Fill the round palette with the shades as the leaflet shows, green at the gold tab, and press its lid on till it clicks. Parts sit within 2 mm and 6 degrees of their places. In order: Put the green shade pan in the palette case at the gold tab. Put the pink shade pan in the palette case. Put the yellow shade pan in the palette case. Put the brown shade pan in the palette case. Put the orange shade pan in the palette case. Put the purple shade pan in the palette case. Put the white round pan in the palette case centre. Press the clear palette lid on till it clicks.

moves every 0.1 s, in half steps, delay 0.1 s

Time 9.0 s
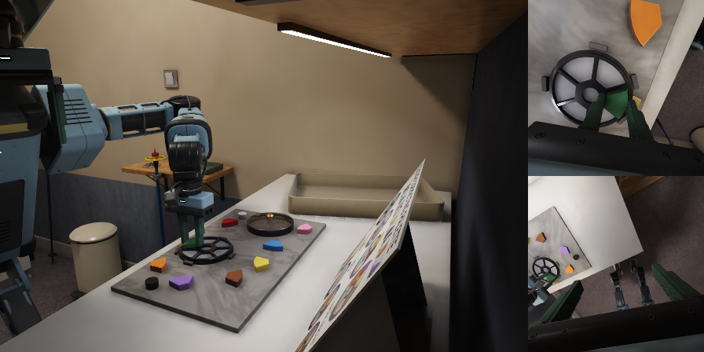C516 R412522375500600500436500423110e346486339 L454600458500600500411501546041e440526532

hold
L500498500
L499488502
L509480504500502500500
L533478509500504500500
L563480518500504500500
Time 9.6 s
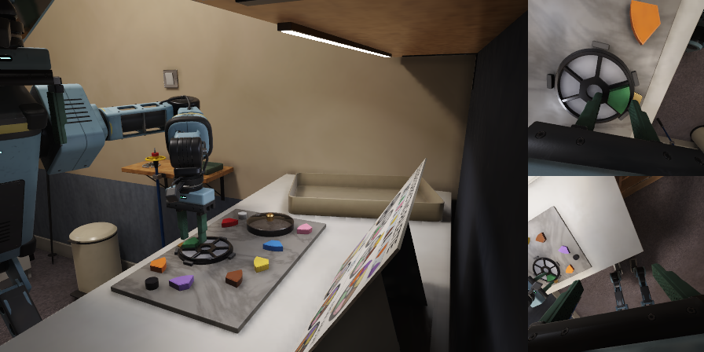C516 R412522375500600500436500423110e346486339 L455597458500600500412500547044e440527532

L594486527500506500500
L612490532502508501500
L618494534500510500500
L622496535500510500500
L622498535500508500500e523484465
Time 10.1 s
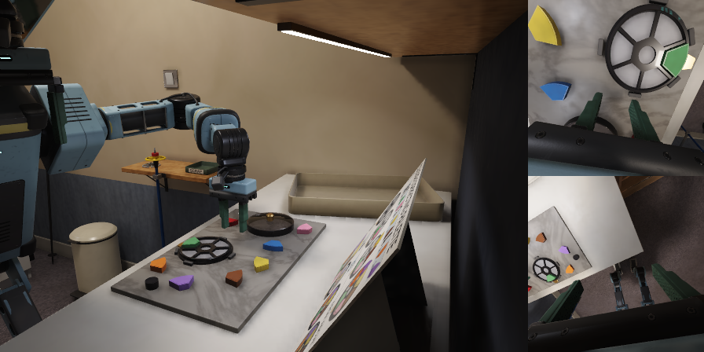C516 R412522375500600500436500423110e346486339 L482594466499600500415500553044e441525531

L621500534501508498500e528486454
L621502534501510498500e531486441
L617502531500510497500e537490430
L605504528501508498500e537502423
L589506523501506498500
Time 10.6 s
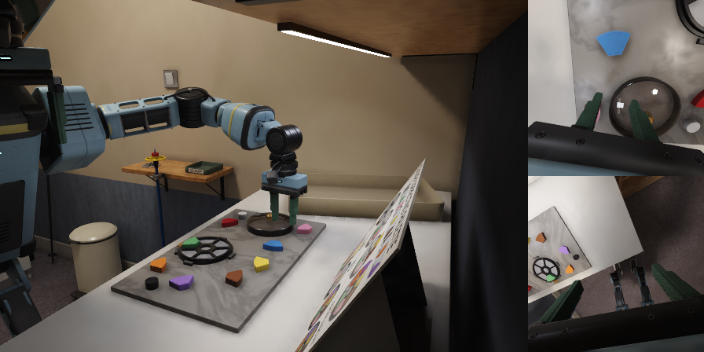C516 R412522375500600500436500423110e346486339 L514594476499600500420500560044e449521517

L562510517
L537510509498502499500
hold
L504502501
L500502500501500498500
